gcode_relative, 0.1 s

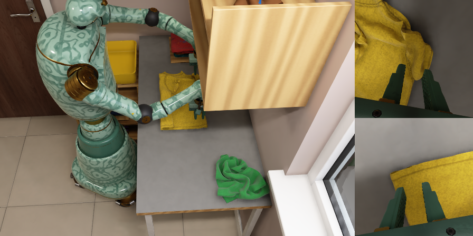R 556 -156 875, -1 0 -100, -100 4 1, 26. L 591 138 897, 1 1 -100, 100 -3 0, 27. Base. Camera 352 -1202 2193, 6 62 -78, 100 -9 0

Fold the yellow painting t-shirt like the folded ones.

M100 (base) 7.0 -0.4 0.0
